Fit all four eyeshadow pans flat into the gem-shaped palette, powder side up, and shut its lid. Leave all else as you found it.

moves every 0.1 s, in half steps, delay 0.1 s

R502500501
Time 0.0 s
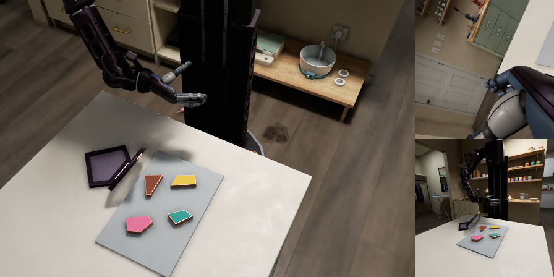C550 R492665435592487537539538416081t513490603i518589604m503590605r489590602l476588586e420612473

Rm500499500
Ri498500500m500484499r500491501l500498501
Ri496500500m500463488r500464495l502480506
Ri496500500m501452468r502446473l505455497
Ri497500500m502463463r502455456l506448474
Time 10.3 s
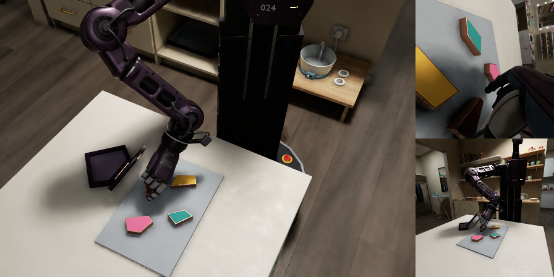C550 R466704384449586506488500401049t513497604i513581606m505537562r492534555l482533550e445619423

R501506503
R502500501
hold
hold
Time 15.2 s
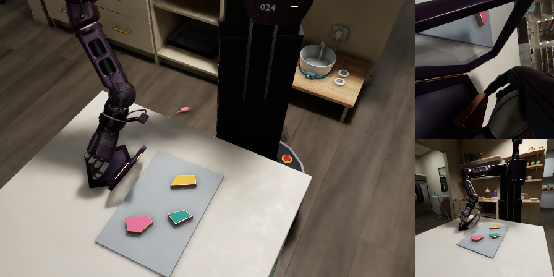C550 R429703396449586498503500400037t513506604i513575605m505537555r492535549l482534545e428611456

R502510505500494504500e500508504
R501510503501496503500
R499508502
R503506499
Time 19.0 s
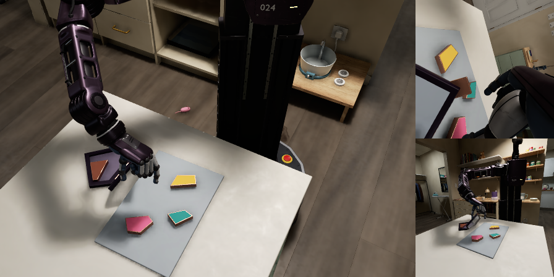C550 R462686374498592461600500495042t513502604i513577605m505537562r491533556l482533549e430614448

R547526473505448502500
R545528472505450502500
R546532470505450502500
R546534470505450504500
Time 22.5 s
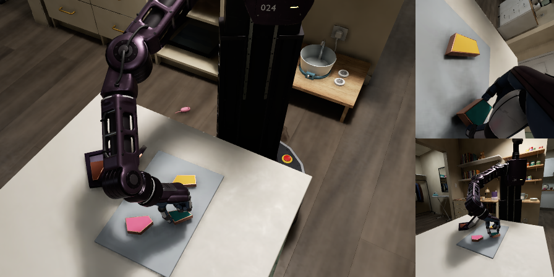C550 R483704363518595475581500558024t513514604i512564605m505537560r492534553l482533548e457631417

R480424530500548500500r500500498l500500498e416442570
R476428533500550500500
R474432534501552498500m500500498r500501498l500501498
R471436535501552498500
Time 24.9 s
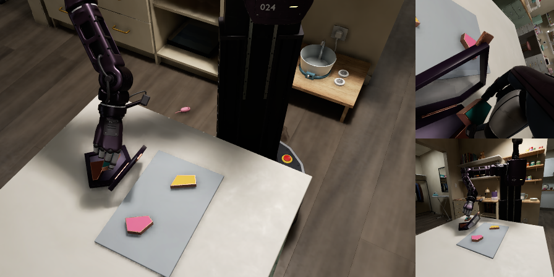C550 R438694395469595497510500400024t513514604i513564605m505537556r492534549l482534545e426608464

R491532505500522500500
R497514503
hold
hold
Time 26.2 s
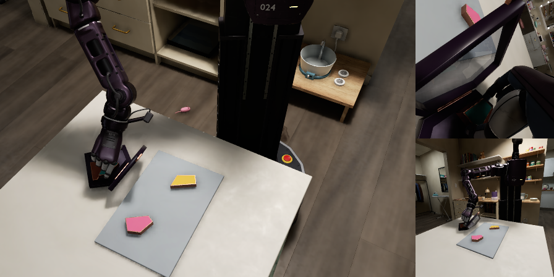C550 R435705396468595502494500400024t513514604i512564605m505537555r492535549l482534545e427613458

R500508496
R500504489
hold
R501500494
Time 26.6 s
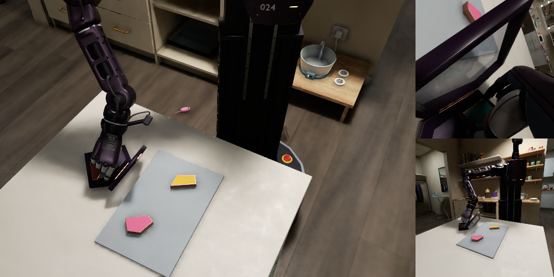C550 R435706395468595502494500400024t513514604i512564605m505537555r492535549l482534545e428614456

R501502498
hold
hold
hold
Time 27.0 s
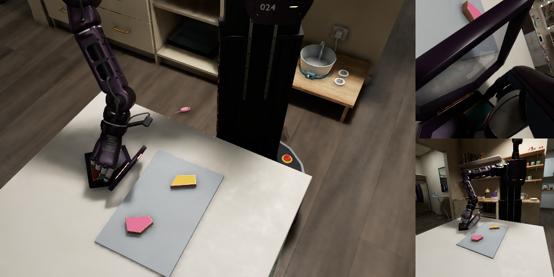C550 R435707394468595502494500400024t513514604i512564605m505537555r492535549l482534545e428614456

Rt500504500i501497500
Rt501500500i501500500
Rt500498500i500502500
R502494501t500496500i500504500
R503474499500498496500t500494500i500507500m500500502r500500502l500500501
R503448493500498491500m500500505r500499504l500499503
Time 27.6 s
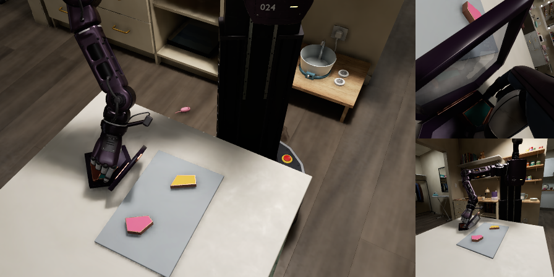C550 R435706394469595502494500400028t513511604i512567605m505537555r492535549l482534545e428614456

R510426478498498479500t500497500m500500505
R518418460498500471500i500501500m500500505r500500503l500499503
R525422439498498464500r500500502l501499502
R530436423500496461500m500500502l501500501
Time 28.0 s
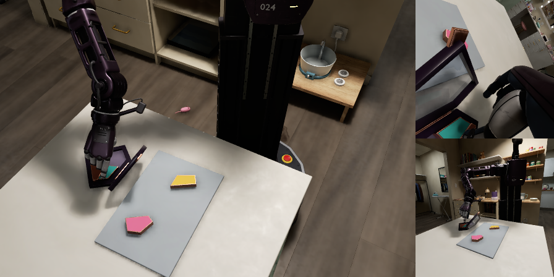C550 R438692389484599501495500400035t513507604i512571605m505537561r492535553l482533548e426608462

R535460411500496456500t500501500r500500502l501500501
R537486407498496455500m500500501l500500501
R535518417499498458500r500500501
R533542431499498462500r500499501
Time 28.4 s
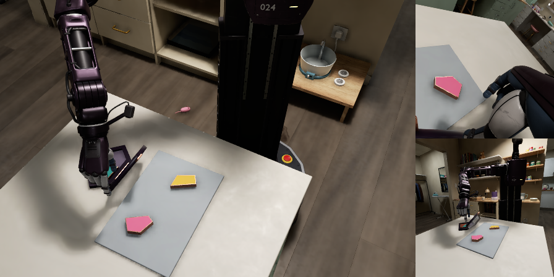C550 R445685371513599500498501400034t513507604i512571605m505537562r492535555l482533549e428609454

R528556451498500471500
R524554465497500477500
R520546476497500481500
R516536483498500486500
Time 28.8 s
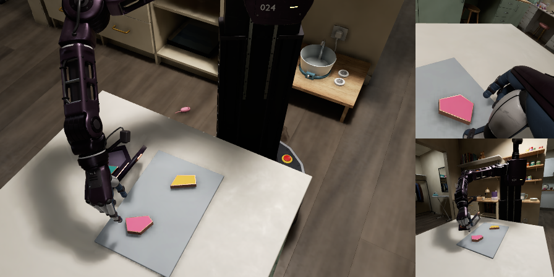C550 R451696361533594500499500400034t513507604i512571605m505537562r492534556l482533550e433618442

R510522491499500493500
hold
hold
hold
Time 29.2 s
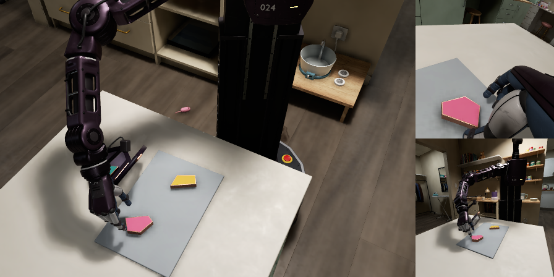C550 R452700359537593499499500400034t513507604i512571605m505537562r492534556l482533550e436624439

hold
R518504495
R532512488
R534522489
R525526494
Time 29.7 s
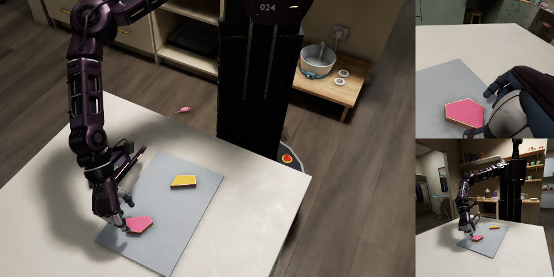C550 R455701358537593499499500400034t513507604i512571605m505537562r492534556l482533550e437625438

R514526498
R506520501
R502510501
hold
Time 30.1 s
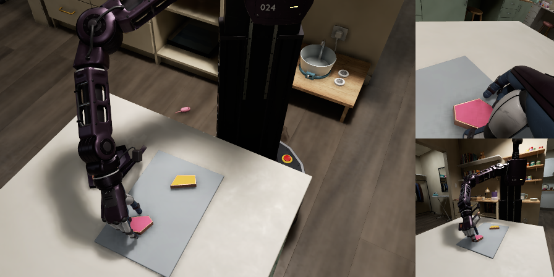C550 R458706357537593500499500400034t513507604i512571605m505537562r492534556l482533550e440629436

hold
R504498502
hold
Rt499505500i500495500
hold
Rt500505500i500495500
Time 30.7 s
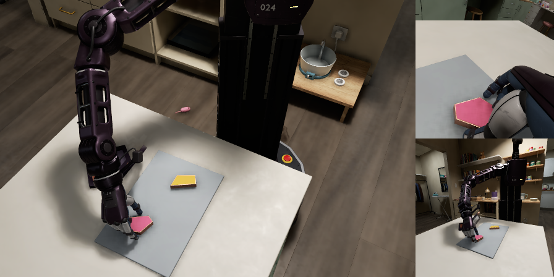C550 R458707357537593499499500400033t513508605i512571605m505537562r492534556l482533550e440629435

Rt500504500i500495500
Rt500504500i500495500
Rt500504500i500495500
Rt500502500i500497500
Rt501506499i501493499m500500498r500500498l500501499
R501484503500496500500m500500497l501500498e495486502
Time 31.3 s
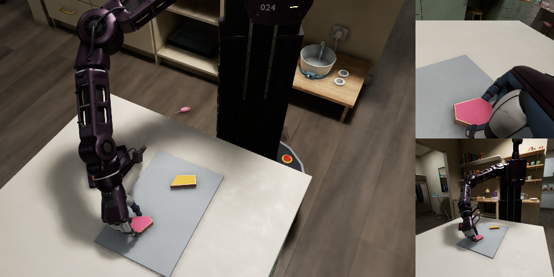C550 R458707357537593499499500400025t512513605i512564606m505537562r492534556l482533550e440629435

R499456506500490500500t501508499i501492499r500500497e484470506
R495426517500480500500t500508499m500500497l501500498e474456519
R486406531500472500500m500500497r500500498l500500498
R480398544500464500500r500500498l500500498
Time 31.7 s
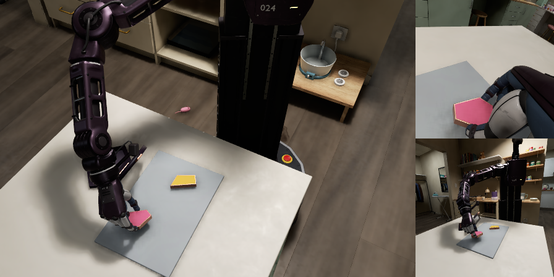C550 R457699358537593502506500400024t513514604i513563605m505537559r492534553l483533548e437624437

R474398554501460498500
R470410563501456498500m500500498r500501498l500501498
R467424573501450498500
R470448583501446498500
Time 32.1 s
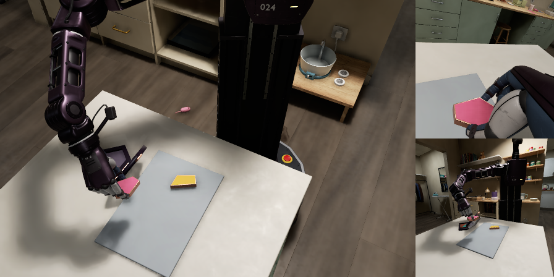C550 R452680369536593512531500405024t512514604i513563605m505537557r492534551l482533546e431615446

R474482589500446500500
R477516591500444500500r499501499
R478546589500444500500
R479568581502446501500
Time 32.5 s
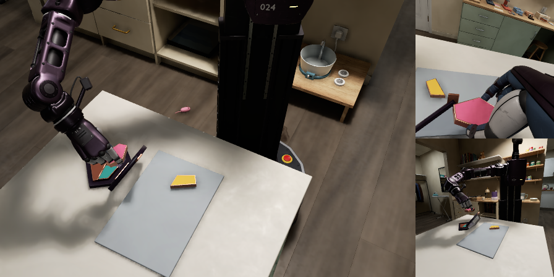C550 R446675386529593523564500423024t512514604i513563605m505537555r492535550l482534545e429612453

R480580570502452501500
R485580554500458500500
R489576543500466500500e516536468
R493564530500472500500
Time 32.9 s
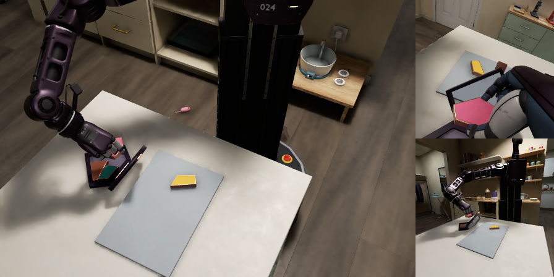C550 R441690401520593532586500449024t512514604i513563605m505537555r491535549l482534545e430618450

R495550522499478502500
R500534515501486503500
R501516507
hold
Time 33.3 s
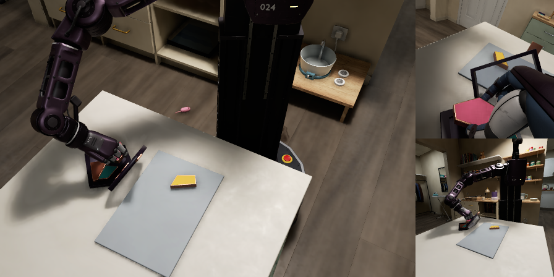C550 R439701406514593534593500463024t512514604i513563605m505537555r491535549l482534545e433623446

R502498501
hold
R502498501
R502502501
R502506501
R502510501
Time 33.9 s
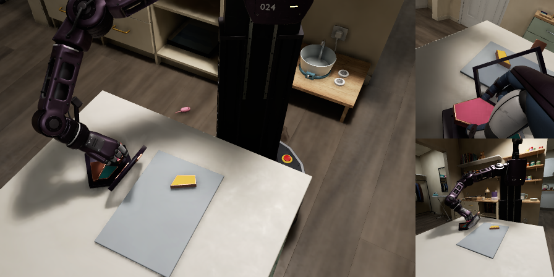C550 R439702406513593535593500463024t512514604i513563605m505537555r491535549l482534545e433624445

R502510501
R500510500
R496508498
R496506498
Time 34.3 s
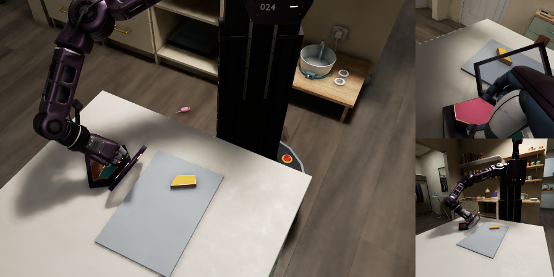C550 R439704406514593535593500463024t512514604i513563605m505537555r491535549l482534545e434626444

R501506498
R502506501
hold
R504500502
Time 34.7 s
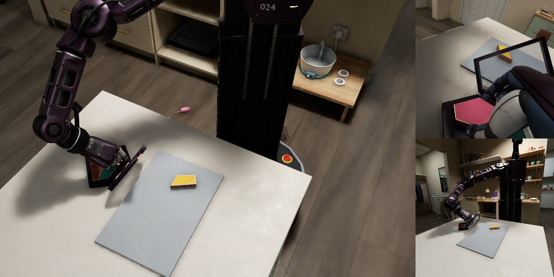C550 R439706406514593535593500463024t512514604i513563605m505537555r491535549l482534545e436627443

R504500502
hold
R502500501
Rt502508499
hold
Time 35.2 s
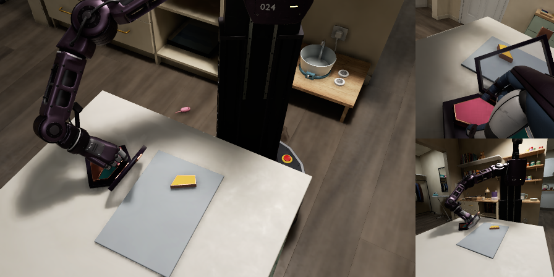C550 R439706406514593535593500463024t512514604i513563605m505537555r491535549l482534545e436627443

hold
Rt500505499i500495499
Rt499501500i500499500
Rt499498500i500502500
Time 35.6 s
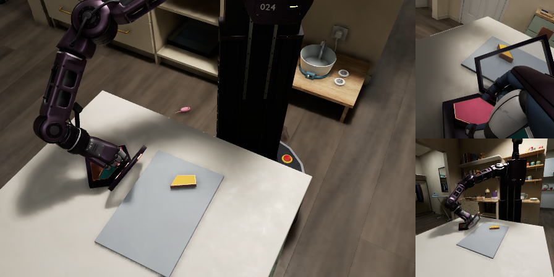C550 R439706406514593535593500463024t514514604i513563605m505537555r491535549l482534545e436628443

R504494502t499497500i500503500
R506472505500494500500t500498500
R513446510500486500500i500502500
R532428527499474497500t500501500m500500503r500499502l500500501
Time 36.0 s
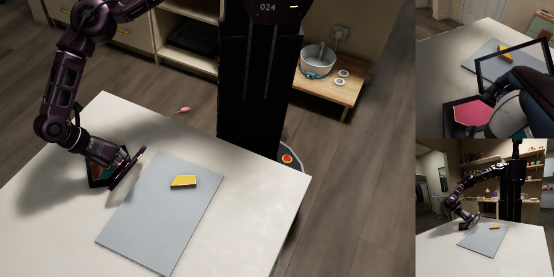C550 R439705406513593535593500464027t513511604i512566605m505537555r491535549l482534545e435626444

R555428540500468496500t500501500m500500505r500499504
R579438539502464495500m500500505r500500503l500499504
R597454523504468495500m500500504r500500503
R606476493503478497500l501499503
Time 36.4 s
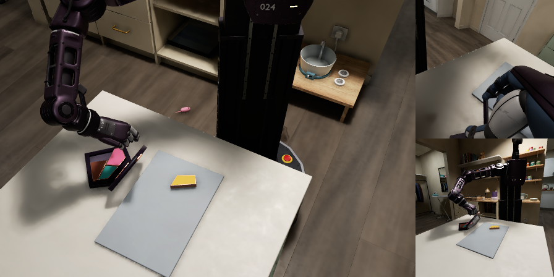C550 R448691412507593537599498484027t513512604i512567605m505537560r491534552l482534546e430616452

R606496464502488501500m500500502r500500502l501500502
R600512444499498502500e525526439
R588520430497504503500r500500501l500500501
R572528422497508503500
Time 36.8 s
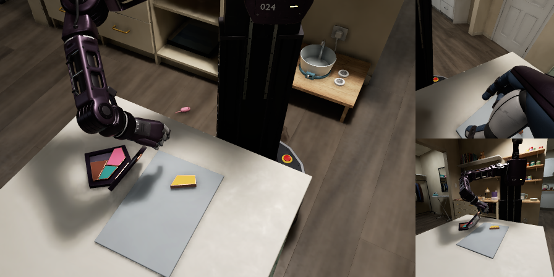C550 R469689407503592539600499494027t513512604i512567605m505536562r491534554l482533549e432619445

R556532420498508504500r500499501
R537532427499508502500
R527528435498508499500
R519524447498506499500
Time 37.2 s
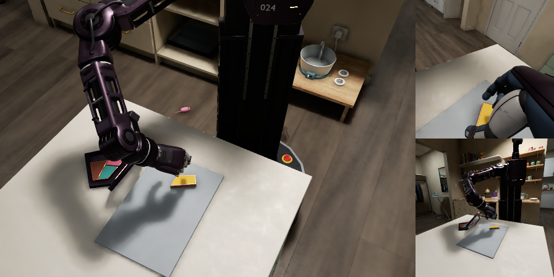C550 R480695392503592538599501489027t513512604i512567605m505537562r491534555l482533550e441626432

R513520460498504499500
R507512479
R502504495
hold
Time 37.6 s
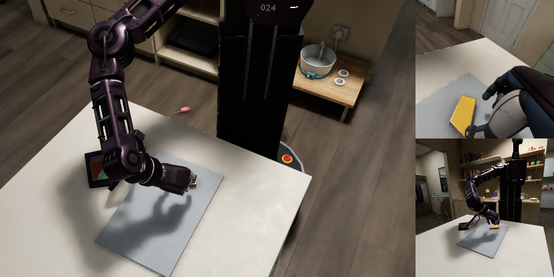C550 R483700383506593537599500486027t513512604i512567605m505537562r491534556l482533550e448630425

hold
hold
R506500507t500494500i500506500
R508502512t500488500i500512500
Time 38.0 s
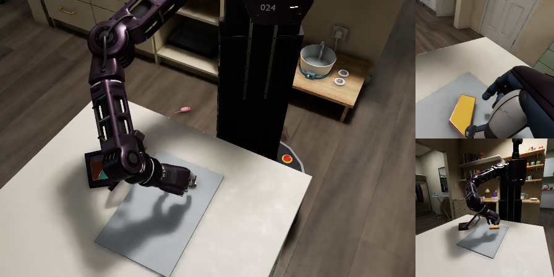C550 R483700383505593537599500486027t513512604i512567605m505537562r491534556l482533550e448630425

R508504517
R508504517
R509506515
R508508512
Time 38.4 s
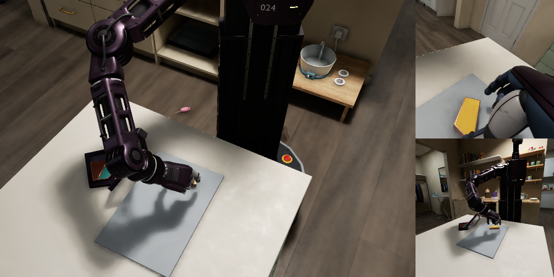C550 R484700385505593537599500486044t513501604i512578606m505537562r491534556l482533550e446630427

R509512510
R507514510
R505514509
R504514506
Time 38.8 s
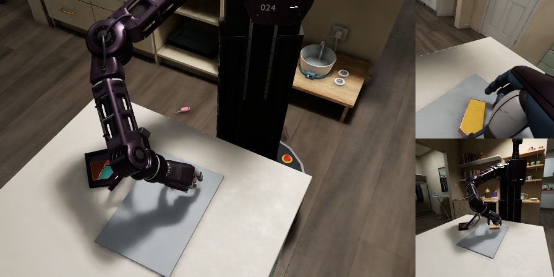C550 R485703387505593537599500486045t513500604i512579606m505537562r491534556l482533550e446631428

R505516504
R503516503
hold
R502502501
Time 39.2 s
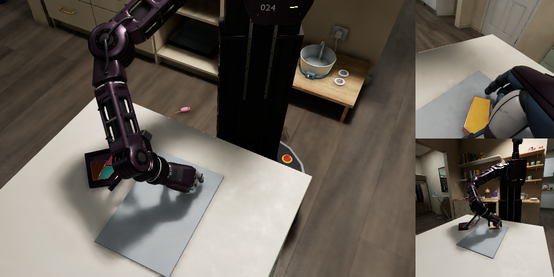C550 R486706388505593537599500486045t513500604i512579606m505537562r491534556l482533550e447633428

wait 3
Rt500505500i500496500
hold
Rt500505500i500496500
Rt500505500i500496500
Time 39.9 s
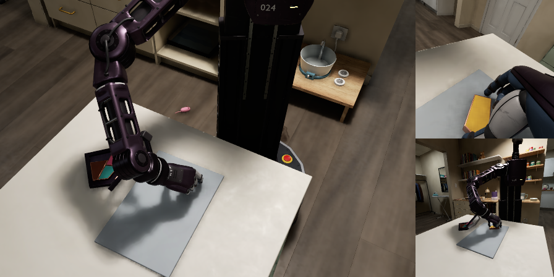C550 R486707388505593537599500486040t513504604i512575606m505537562r491534556l482533550e447633428

Ri500496500
Rt500504500i500496500
Rt500499500i500501500
Rt500504500i500496500m500500499r500500499
Rt500506500i501494500m500500497r500500497l501500498
Rt500507500i501493500
R501486503501508503500t500507500i500493500m500500497
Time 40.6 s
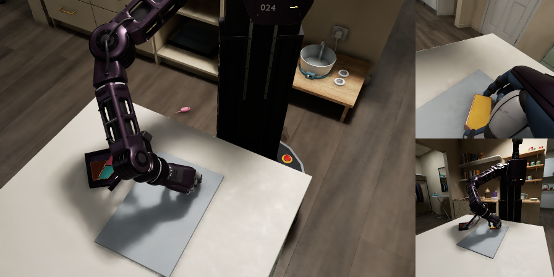C550 R486707388505593537599500486034t513507604i512572605m505537561r491534555l482533549e447633428

R504464506499520506500i500493500m500500497r500500498l500500498e470466519
R504450515499532508500r500500498
R503450528497542507500m500500497r500500498l500500498
R499458537498550505500
